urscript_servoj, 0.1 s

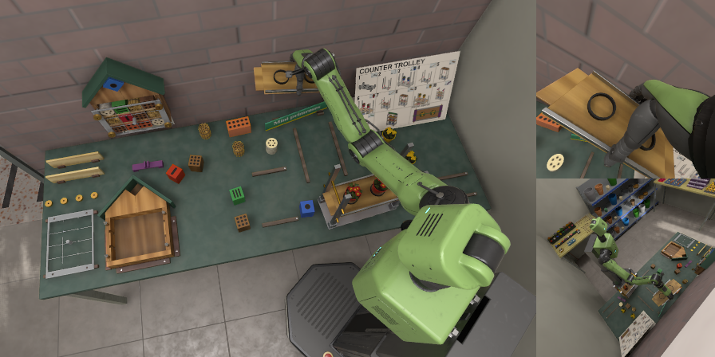R joints 49 22 83 -95 29, 664 -370 393, 10 3 -100, 77 -64 6, 96, tips 18 -17 121, 21 111 121, 4 109 125, -12 109 122. Torso joints 815. Base. Camera 207 272 1381, 26 -28 -92, -74 -67 -1
servoj([0.8473, 0.3809, 1.4446, -1.6595, 0.5133])
rq_move(0)
set_thumb([0.018, -0.017, 0.121])
set_index([0.021, 0.111, 0.121])
set_middle([0.004, 0.109, 0.125])
set_ring([-0.012, 0.109, 0.122])
set_torso([0.815])
set_base([0.000, 0.000, 0.0000])

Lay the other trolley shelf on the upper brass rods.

servoj([0.9212, 0.3816, 1.4862, -1.7703, 0.5050])
set_thumb([0.015, 0.018, 0.125])
set_index([0.020, 0.084, 0.127])
set_middle([0.005, 0.091, 0.126])
set_ring([-0.012, 0.101, 0.124])
set_base([0.000, 0.000, 0.0001])
